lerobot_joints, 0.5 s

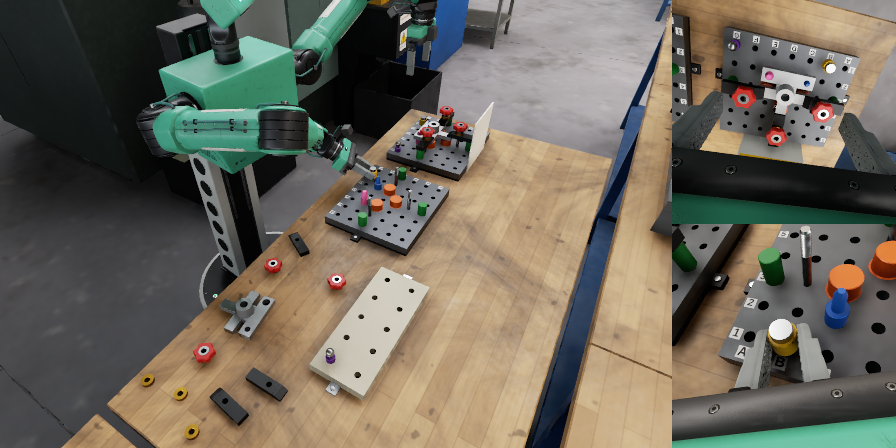R joints 106 -9 -117 123 -150 77 121, 420 179 48, 70 44 -56, 54 -84 0, 25. L joints 12 114 10 117 122 -97 39, 386 453 286, 0 -1 -100, -18 98 0, 110. Torso joints 569. Base. Camera 1070 -684 824, -50 54 -67, 75 66 -4
{"right_j1.pos": 105.6, "right_j2.pos": -8.9, "right_j3.pos": -116.8, "right_j4.pos": 122.8, "right_j5.pos": -150.1, "right_j6.pos": 76.8, "right_j7.pos": 120.6, "right_grip.pos": 22, "left_j1.pos": 11.8, "left_j2.pos": 114.4, "left_j3.pos": 9.7, "left_j4.pos": 117.2, "left_j5.pos": 121.8, "left_j6.pos": -97.3, "left_j7.pos": 39.2, "left_grip.pos": 100, "t1.pos": 568.9, "forward.pos": 0.0, "left.pos": 0.0, "turn_left.pos": 0.0}

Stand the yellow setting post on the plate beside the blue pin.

{"right_j1.pos": 105.7, "right_j2.pos": -9.3, "right_j3.pos": -117.4, "right_j4.pos": 122.5, "right_j5.pos": -150.3, "right_j6.pos": 76.6, "right_j7.pos": 121.1, "right_grip.pos": 36, "left_j1.pos": 11.8, "left_j2.pos": 114.5, "left_j3.pos": 9.8, "left_j4.pos": 117.1, "left_j5.pos": 121.9, "left_j6.pos": -97.4, "left_j7.pos": 39.1, "left_grip.pos": 100, "t1.pos": 568.0, "forward.pos": 0.1, "left.pos": -0.2, "turn_left.pos": 0.0}
